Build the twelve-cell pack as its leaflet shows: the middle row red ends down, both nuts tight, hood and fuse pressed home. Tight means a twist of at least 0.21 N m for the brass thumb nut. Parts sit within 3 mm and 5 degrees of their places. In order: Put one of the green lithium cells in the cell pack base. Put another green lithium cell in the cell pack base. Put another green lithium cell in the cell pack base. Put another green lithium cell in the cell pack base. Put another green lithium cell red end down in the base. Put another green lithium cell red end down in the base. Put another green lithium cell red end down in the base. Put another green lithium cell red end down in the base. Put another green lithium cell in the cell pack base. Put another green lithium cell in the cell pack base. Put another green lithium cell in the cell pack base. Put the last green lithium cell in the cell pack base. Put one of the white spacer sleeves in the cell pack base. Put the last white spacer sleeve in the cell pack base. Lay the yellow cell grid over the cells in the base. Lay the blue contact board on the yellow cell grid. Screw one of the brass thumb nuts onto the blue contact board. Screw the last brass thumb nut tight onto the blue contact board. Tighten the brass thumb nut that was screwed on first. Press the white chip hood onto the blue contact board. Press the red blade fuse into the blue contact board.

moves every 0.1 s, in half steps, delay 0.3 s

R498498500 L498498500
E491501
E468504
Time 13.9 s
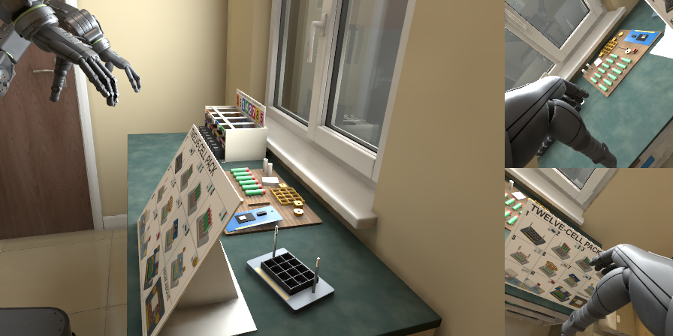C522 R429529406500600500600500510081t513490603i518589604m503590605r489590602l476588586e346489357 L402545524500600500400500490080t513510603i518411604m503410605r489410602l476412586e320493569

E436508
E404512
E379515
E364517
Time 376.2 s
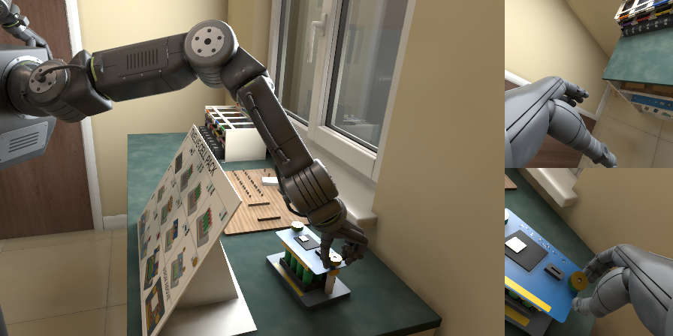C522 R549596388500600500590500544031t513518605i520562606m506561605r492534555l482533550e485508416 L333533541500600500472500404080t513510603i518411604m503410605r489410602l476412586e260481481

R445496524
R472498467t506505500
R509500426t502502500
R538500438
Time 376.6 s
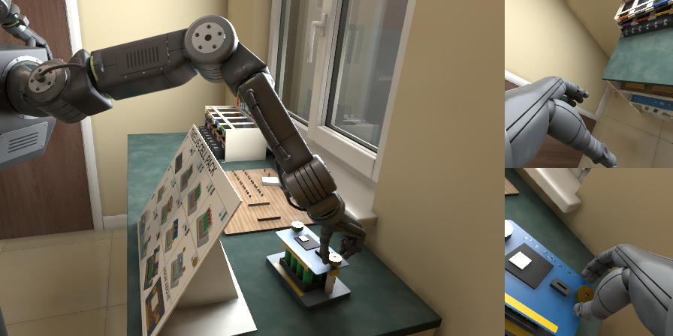C522 R548596395500600500590500544034t510515605i520561605m506561605r492534555l482533550e485506419 L333533541500600500472500404080t513510603i518411604m503410605r489410602l476412586e260481481

R545500480t499500500e508530473
R522500533
R489496568
R457496556
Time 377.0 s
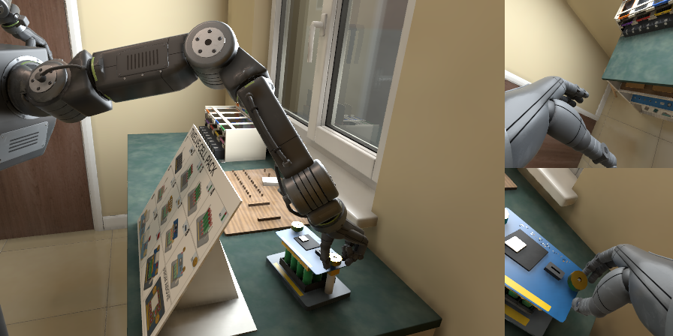C522 R549596388500600500590500544031t513518605i520562606m506561605r492534555l482533550e486509416 L333533541500600500472500404080t513510603i518411604m503410605r489410602l476412586e260481481

R445496524t504502500
R472498467t506505500
R509498426t502502500
R538500438
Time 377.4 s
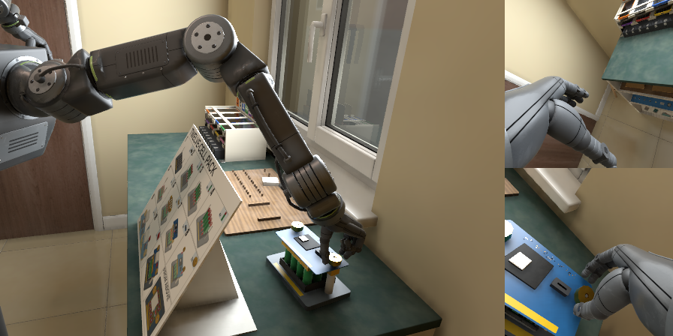C522 R548596395500600500590500544034t510515605i520561605m506561605r492534555l482533550e485506418 L333533541500600500472500404080t513510603i518411604m503410605r489410602l476412586e260481481

R545500480
R522500533
R490498566e492466527
R471496552
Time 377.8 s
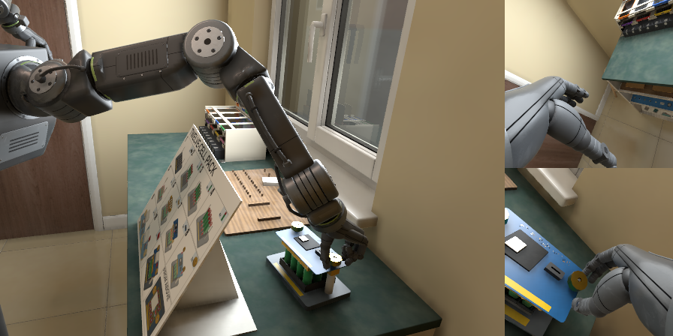C522 R549596388500600500590500544031t513518605i520562606m506561605r492534555l482533550e485508416 L333533541500600500472500404080t513510603i518411604m503410605r489410602l476412586e260481481

R468496524
R479498502
hold
hold
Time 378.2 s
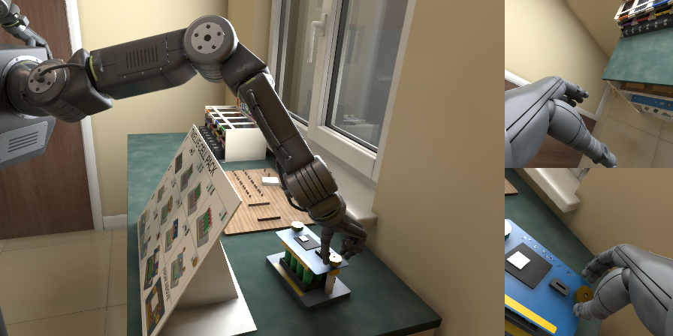C522 R548596394500600500590500544035t510514605i520561605m506561605r492534555l482533550e485506418 L333533541500600500472500404080t513510603i518411604m503410605r489410602l476412586e260480481

hold
hold
hold
R481496501
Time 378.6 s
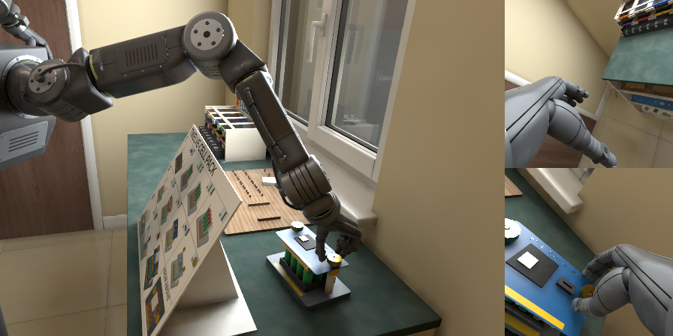C522 R547596394500600500590500544031t513518605i520561605m506561605r492534555l482533550e485505418 L333533541500600500472500404080t513510603i518411604m503410605r489410602l476412586e260480481

R472498496
R490498464
R517498432
R541498443
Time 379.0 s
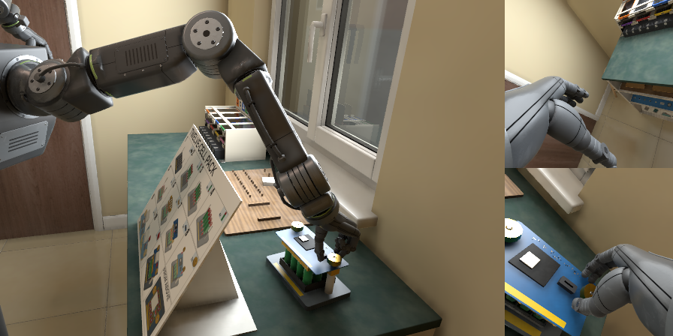C522 R546596394500600500590500544031t513518605i520561605m506561605r492534555l482533550e484504418 L333533542500600500472500404080t513510603i518411604m503410605r489410602l476412586e261480481

R547500480m499495499
R522500531m499499500
R490498566
R457496556m500501500e485452529
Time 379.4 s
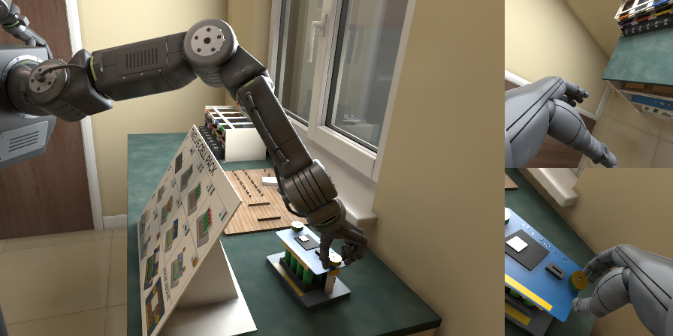C522 R548596387500600500590500544032t513518605i520563606m506561605r492534555l482533550e485508415 L333533542500600500472500404080t513510603i518411604m503410605r489410602l476412586e260480481

R445496524
R472498467
R509500426
R538500438m500499500
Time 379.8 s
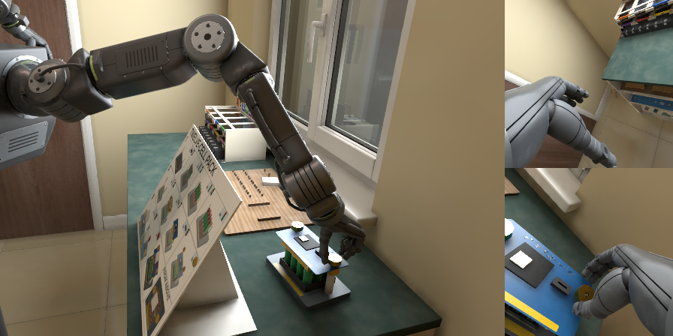C522 R547596395500600500590500544033t511516605i520561605m505561605r492534555l482533550e485506418 L333533541500600500472500404080t513510603i518411604m503410605r489410602l476412586e260480481

R546500478
R522500533
R489498568
R457496556e485452529
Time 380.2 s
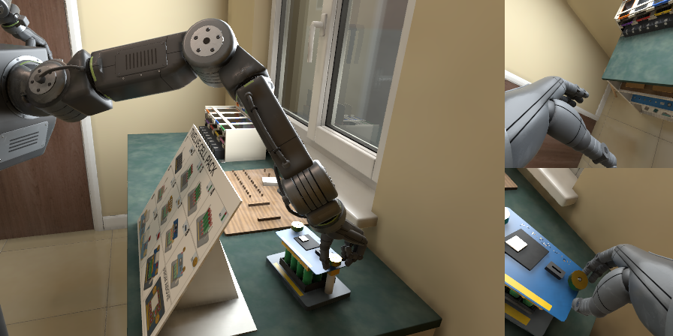C522 R549596387500600500590500544032t513518605i520563606m505562605r492534555l482533550e485508415 L333533541500600500472500404080t513510603i518411604m503410605r489410602l476412586e260480481

R445496524e487460515
R472498467e497496487
R509498426e507532467
R538500438e512546464
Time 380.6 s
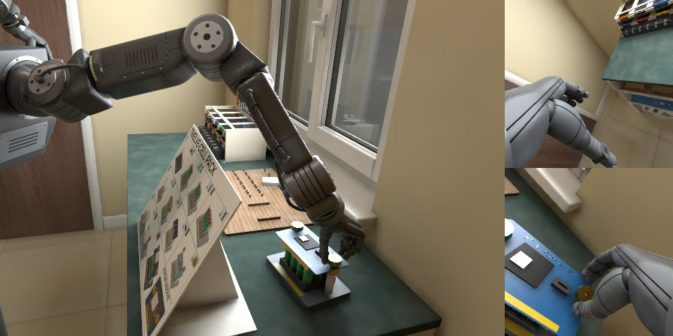C522 R547596395500600500590500544033t511516605i520561605m505561605r492534555l482533550e485505417 L333533542500600500472500404080t513510603i518411604m503410605r489410602l476412586e260481481

R545500480
R522500533
R489498568
R457496556
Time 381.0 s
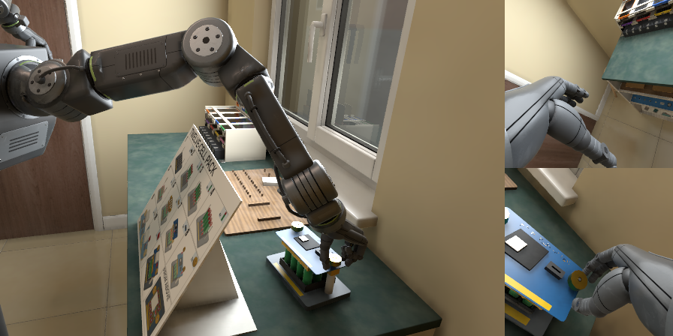C522 R549596387500600500590500544032t513518605i520563606m505562605r492534555l482533550e485507414 L333533541500600500472500404080t513510603i518411604m503410605r489410602l476412586e260480481

R446496522
R472498467
R509500426
R538500440
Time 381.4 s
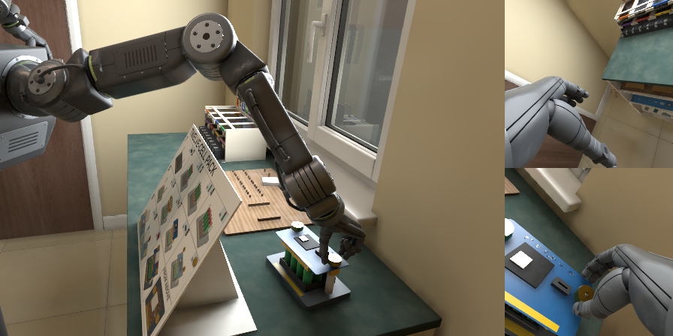C522 R547596395500600500590500544033t511516605i520561605m505561605r492534555l482533550e485505417 L333533541500600500472500404080t513510603i518411604m503410605r489410602l476412586e260480481

R545500480
R522500533e499496504
R490498566
R457496556
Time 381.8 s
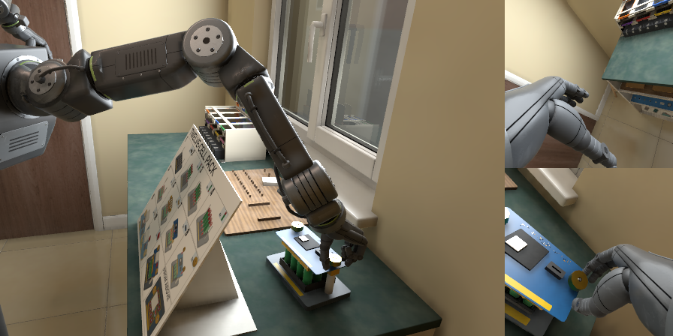C522 R549596387500600500590500544032t513518605i520563606m505562605r492534555l482533550e485507415 L333533541500600500472500404080t513510603i518411604m503410605r489410602l476412586e260480481

R446496522
R472498467
R509498426
R538500440
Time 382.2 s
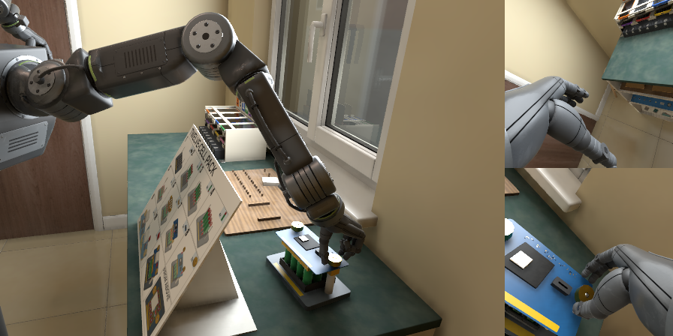C522 R548596394500600500590500544035t510514605i520561605m505561605r492534555l482533550e485505416 L333533541500600500472500404080t513510603i518411604m503410605r489410602l476412586e260480481

R545500480
R522500533
R488498565
R457496554e487454523
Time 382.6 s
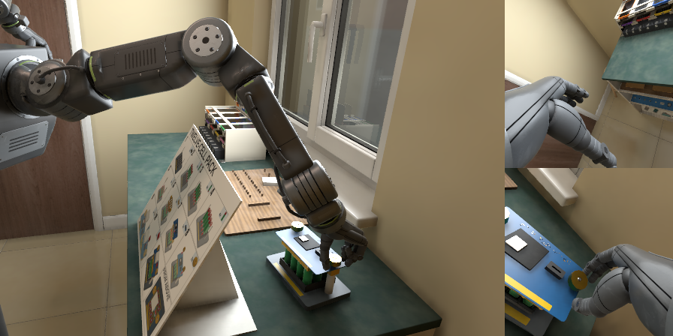C522 R549596387500600500590500544032t513518605i520563606m505562605r492534555l482533550e485507414 L333533541500600500472500404080t513510603i518411604m503410605r489410602l476412586e260480481

R446496522
R472496467
R508498427
R538500440
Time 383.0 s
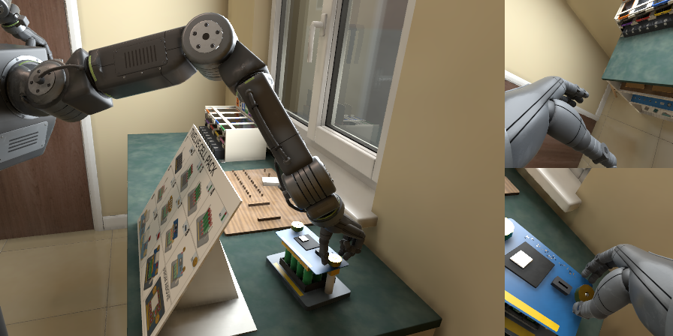C522 R548596394500600500590500544035t510514605i520561605m505561605r492534555l482533550e485505416 L333533541500600500472500404080t513510603i518411604m503410605r489410602l476412586e260480481

R545500480
R522500531
R490498566
R457496556
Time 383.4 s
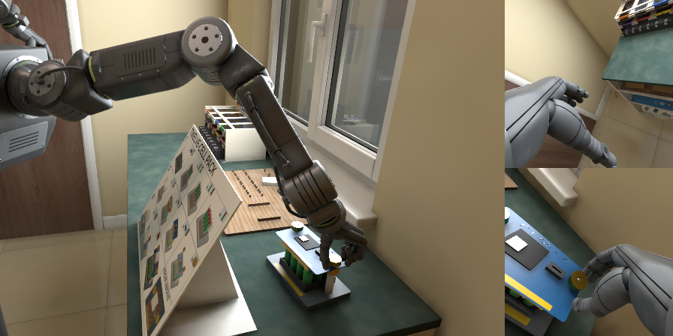C522 R548596388500600500590500544033t513518605i521564606m505562605r492534555l482533550e485507414 L333533542500600500472500404080t513510603i518411604m503410605r489410602l476412586e260480481

R445496524
R472498467e502506499
R509498426
R538500438
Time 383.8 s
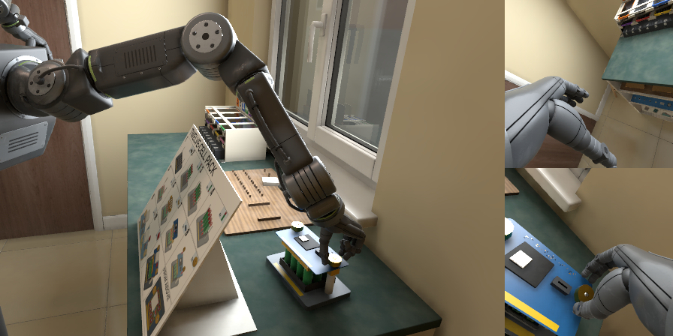C522 R549596394500600500590500544035t509514605i520561605m505561605r492534555l482533550e484505416 L333533541500600500472500404080t513510603i518411604m503410605r489410602l476412586e260480481

R545500480
R522498533i499497500
R490496566
R471496552
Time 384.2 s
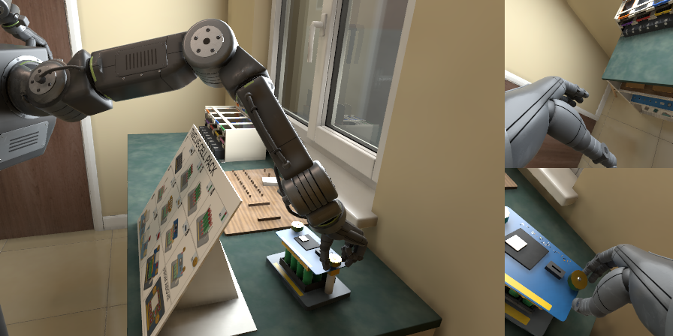C522 R549596387500600500590500544032t513518605i520562606m505562605r492534555l482533550e485508415 L333533542500600500472500404080t513510603i518411604m503410605r489410602l476412586e260480481

R468496524
R479498502t506505500
hold
Rt500501500
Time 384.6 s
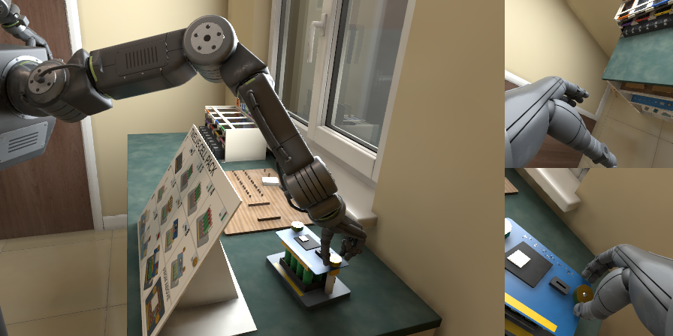C522 R548596394500600500590500544034t510515605i520561606m505561605r492534555l482533550e485506417 L333533541500600500472500404080t513510603i518411604m503410605r489410602l476412586e260480481

Rt499500500
hold
hold
R496476499
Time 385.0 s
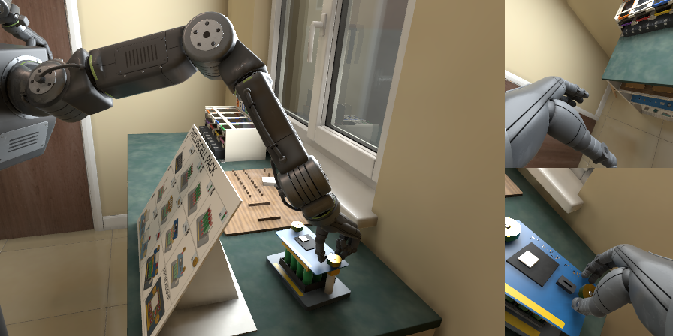C522 R547596394500600500590500544030t513518605i520561606m505561605r492534555l482533550e485505418 L333533541500600500472500404080t513510603i518411604m503410605r489410602l476412586e260480481

R497460497
R497462497
R496476499
hold
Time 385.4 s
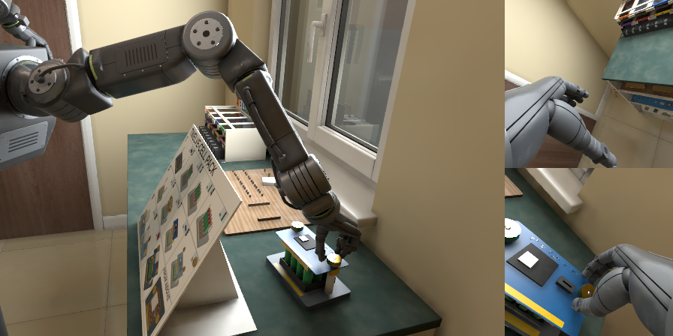C522 R547595394500600500590500544031t513518605i520561606m505561605r492534555l482533550e484504418 L333533542500600500472500404080t513510603i518411604m503410605r489410602l476412586e260480481

hold
hold
Ri500501500
Rt500497500i500505500m500502500r500500501
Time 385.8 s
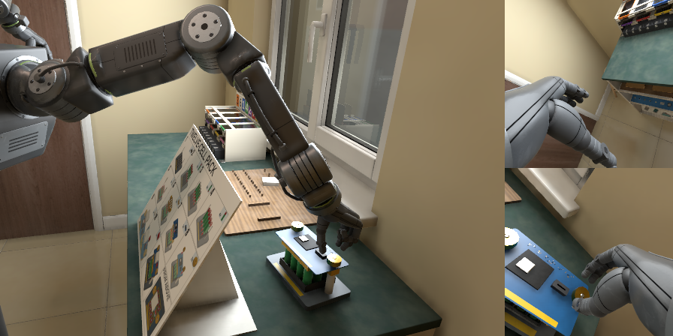C522 R546591394500600500590500544031t513518605i520561606m505561605r492534555l482533550e484502420 L333533542500600500472500404080t513510603i518411604m503410605r489410602l476412586e261480481

Rt500488501i500514501m500509501r499498511l501499505
Rt500479500i499522500m499519501r499506532l501500522
Rt500476498i498521498m498523500r497538544l497520538
Ri498513498m498519499r499554533l492549531
Rt500491498i499506498r499546512l493552512
Rr500521500l498532498
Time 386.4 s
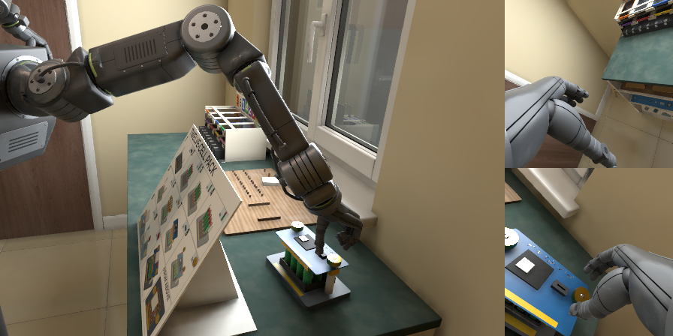C522 R546591394500600500590500544054t512507606i520575607m505571606r491532570l483531558e484502420 L333533542500600500472500404080t513510603i518411604m503410605r489410602l476412586e260480481

Rr500509499l500513495
Rl501505497
hold
R499498498500496500500t500510501i500491501m500495499r500495500l500496502
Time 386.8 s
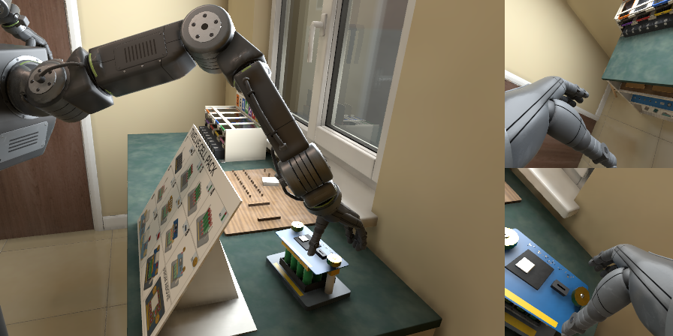C522 R546591394500600500590500544081t512490603i518588604m503590606r490586603l476583588e484502420 L333533542500600500472500404080t513510603i518411604m503410605r489410602l476412586e260480481

R499498496500486500500t500515501i500485501m500489499r500489500l500491504
R500498494500474500500t500515501i500485501m500488500r500489499l500489504
R500500494500462500500t500513500i500487500m500487500r500490499l500488502
R500500494500456500500t500512500i500489500m500487500r500489500l499491500
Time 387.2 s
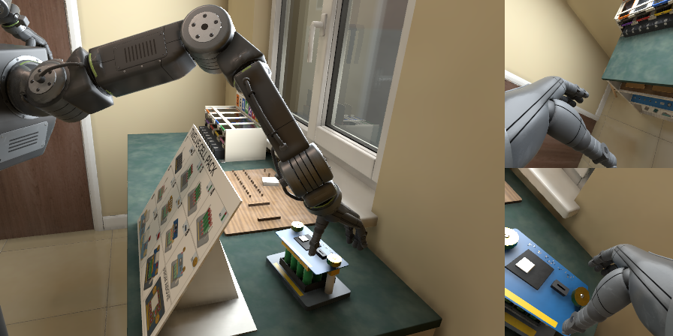C522 R547591394500600500589500545077t512495604i518583605m503586605r490586603l477582589e484502420 L333533542500600500472500404080t513510603i518411604m503410605r489410602l476412586e260480481

R500500492500454500500t500506500i500495500m500488500r500487500l499496499e507528467
R500500492500454500500t500505500i500496500m500495500r500495500l500498499
R500500492501452498500t500499500i500499500r500495500
R498500491501456498500t500504500i500497500l500499500
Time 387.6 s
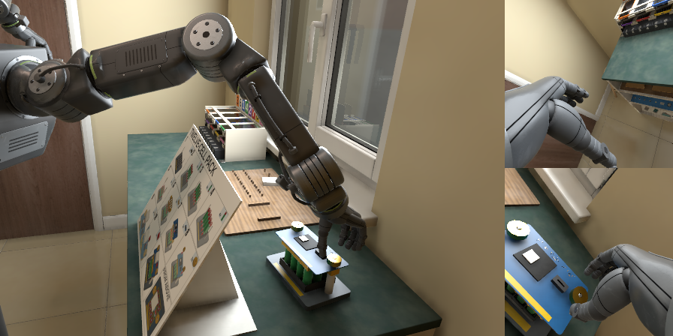C522 R547591393500600500579501562043t512512604i518566605m503570605r490572602l477567592e485505417 L333533541500600500472500404080t513510603i518411604m503410605r489410602l476412586e260480481

R498500493501460498500t500501500i500499500m500499500r500499500
R497498495500470500500t500503500i500498500r500499500
Rt501508499i500496500m500497500
Rt500499500i500501500
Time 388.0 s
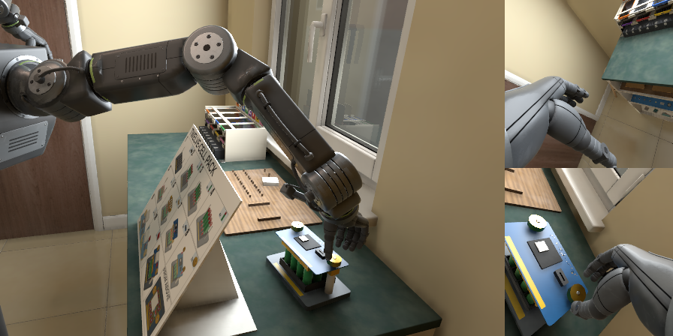C522 R547591392500600500560500580038t512515605i518563605m503566605r490565602l477566592e486510412 L333533541500600500472500404080t513510603i518411604m503410605r489410602l476412586e260480481

R499498498t500498500i500502500
hold
hold
Rt500499500
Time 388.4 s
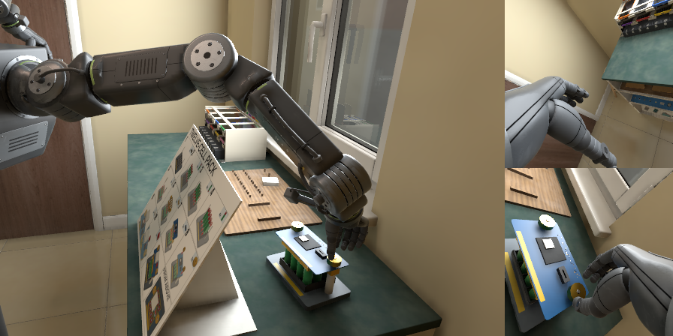C522 R547591392500600499552501585033t513518604i518562605m503564605r490564602l477566592e486513410 L333533542500600500472500404080t513510603i518411604m503410605r489410602l476412586e260480481

R498504499
R498514499
R498524499
R498528499
R498526499
hold
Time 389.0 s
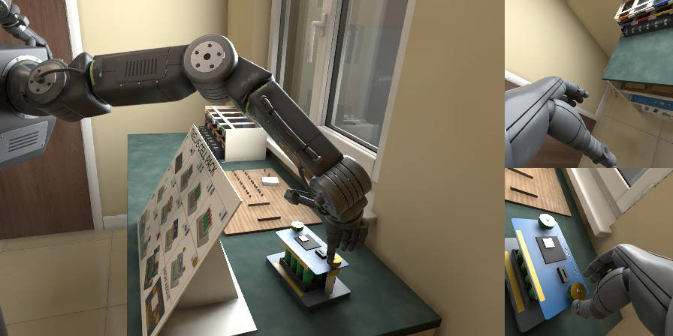C522 R547592392500600500552500585036t512515604i518564605m503563605r490564602l477566592e486514409 L333533542500600500472500404080t513510603i518411604m503410605r489410602l476412586e260480481

hold
hold
hold
Rt500502500i500498500m500498500r500498500l500497500
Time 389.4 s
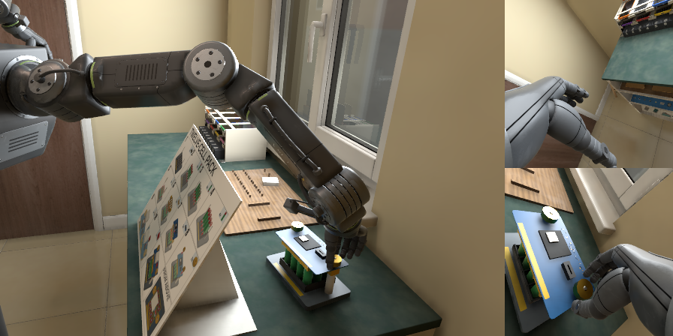C522 R548596392500600500552501585036t512515604i518564605m503563605r490564602l477566592e487516408 L333533541500600500472500404080t513510603i518411604m503410605r489410602l476412586e260480481

Rt500505500i500495500m500496500r500495500l500495500
Rm500496500l500495500
Rt500504500i500495500m500496500r500495500l500495500
Rt500504500i500495500m500496500r500495500l500495500
Rt500504500i500495500m500496500r500495500l500495500
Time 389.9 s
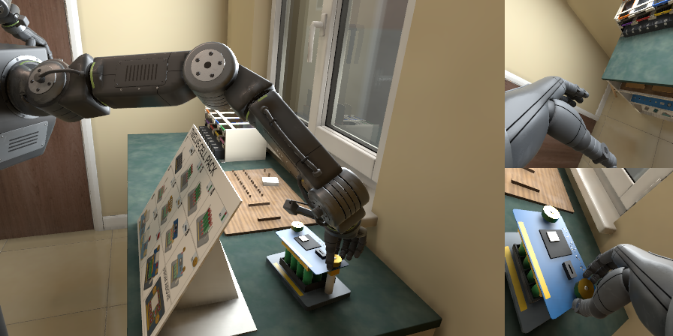C522 R548597392500600500552500585032t512517604i518562605m503561605r490562602l477563592e487517408 L333533542500600500472500404080t513510603i518411604m503410605r489410602l476412586e260480481

Rt500499500i500499500m500496500r500495500l500495500
Rm500495500r500495500l500495500
Rt500505499i500496499m500500499
Rt501514497i500492498m500498499
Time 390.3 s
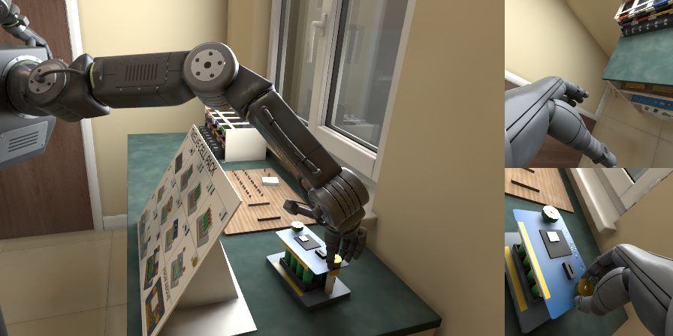C522 R548597392500600500552500585023t513521605i518557606m503556605r490555602l476556592e487517408 L333533542500600500472500404080t513510603i518411604m503410605r489410602l476412586e260480481

Rt501517496i500491498m500497499
Rt501515496m500496499
Ri499490497m501495498r500499500
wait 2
R498500499502512501500t502517495i499488497
R498500499502526501500t503527490i499484495m500493498
R498500499500536500500t503530488i499482494m500492497
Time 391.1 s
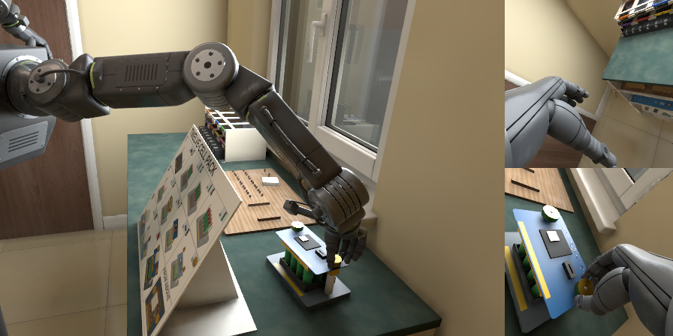C522 R548597392500600500552500585021t512522604i518556605m504555605r490550602l476552592e487517408 L333533541500600500472500404080t513510603i518411604m503410605r489410602l476412586e260480481

R498500499500542500500t504531487i499481493m500491497r499499500l501499500
R500500500500542500500t506534484i499479492m500490496
R500498500500542500500t508537482i499478491m501489496r500499500
R500500500500530500500t510538480i499477490
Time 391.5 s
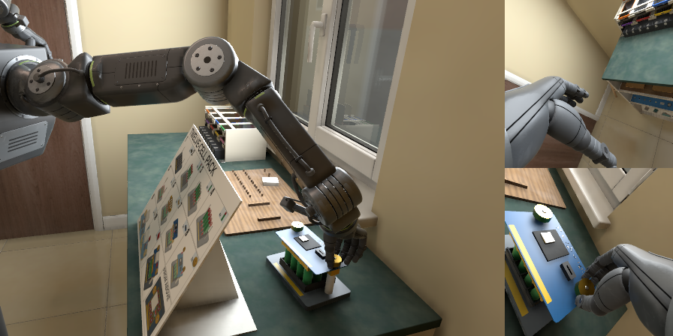C522 R547597392500600500563500578019t510523604i518555605m503555605r490550602l476552592e486515410 L333533541500600500472500404080t513510603i518411604m503410605r489410602l476412586e260480481

hold
R501500498500508500500t512537481i499478491m500488495
hold
Rt512536482i501478491m500489495
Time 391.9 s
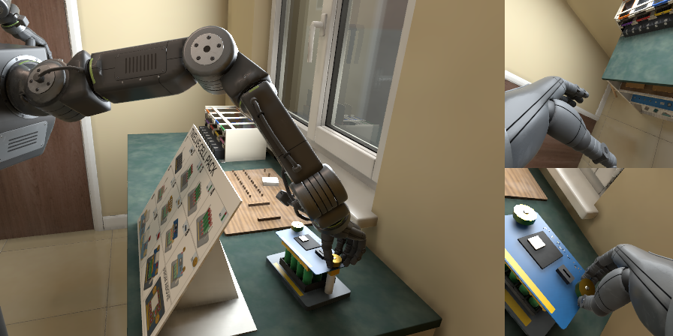C522 R547597392500600500577500563018t508524604i517554605m504555605r490549602l477551592e486511413 L333533542500600500472500404080t513510603i518411604m503410605r489410602l476412586e261480481

Rt511535483i501479492m500490496
R500500500500502500500t510533484
R499498502500516500500t508532485m501491497e495486503
R499498502500530500500i497480492m501492497
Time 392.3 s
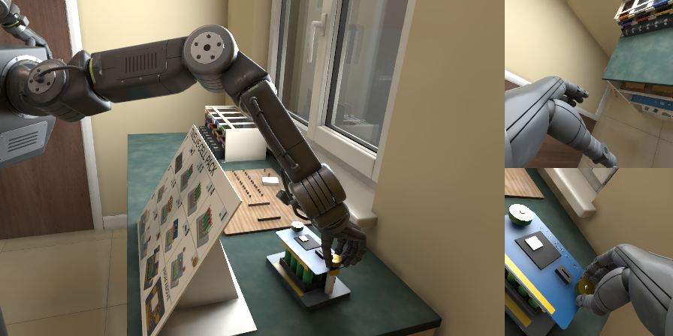C522 R547597392500600500579500562018t510524604i519555606m503554605r490549602l477551592e486510413 L333533541500600500472500404080t513510603i518411604m503410605r489410602l476412586e261480481

R499498502500542500500t509531486
R499500502500546500500
R499500502500534500500
R499500502500520500500t510531486
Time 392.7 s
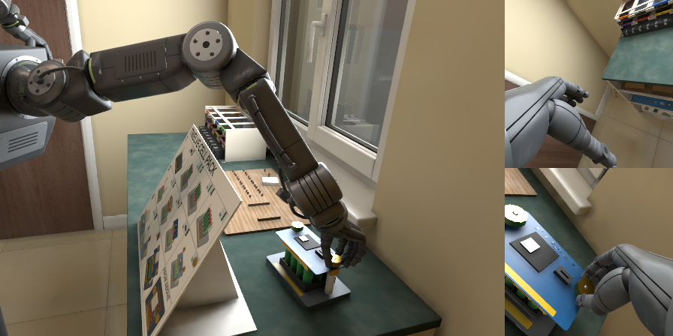C522 R547597392500600500584500554018t510524604i519555606m503554605r490549602l477551592e485509414 L333533541500600500472500404080t513510603i518411604m503410605r489410602l476412586e261480481

Rt511530486
hold
hold
hold
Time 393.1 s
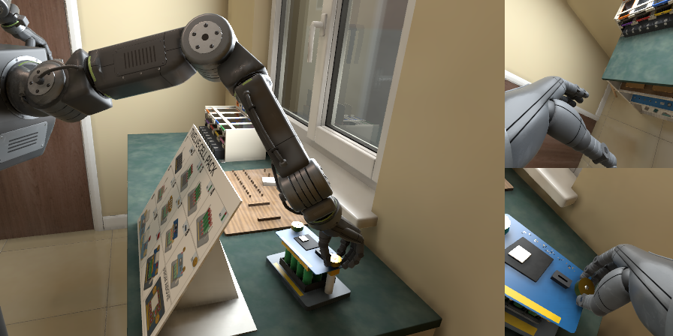C522 R547597392500600500592500539018t510524604i520555606m503554605r490549602l477551592e485506416 L333533541500600500472500404080t513510603i518411604m503410605r489410602l476412586e261481481

R500498500500514500500
R500498500500528500500t512531486
R499500502500540500500
R499500502501542498500
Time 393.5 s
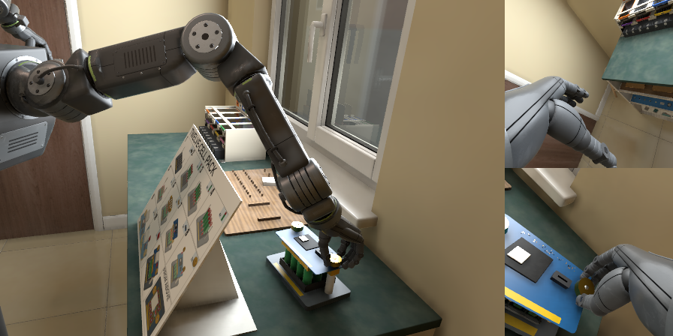C522 R548597392500600500593500538018t510524604i520555606m503554605r490549602l477551592e485505416 L333533541500600500472500404080t513510603i518411604m503410605r489410602l476412586e261481481

R499500502500532500500
hold
hold
hold
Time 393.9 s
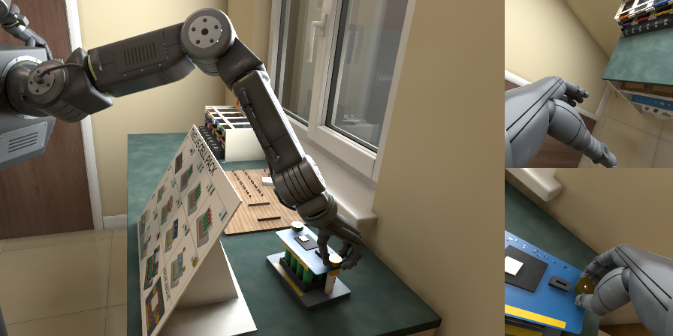C522 R548597392500600500598500519018t511524604i520555606m503554605r490549602l477551592e484503419 L333533541500600500472500404080t513510603i518411604m503410605r489410602l476412586e261481481

Rt513531485i497479491
hold
R499498502501504498500
R499498502501516498500
R501498502500528500500
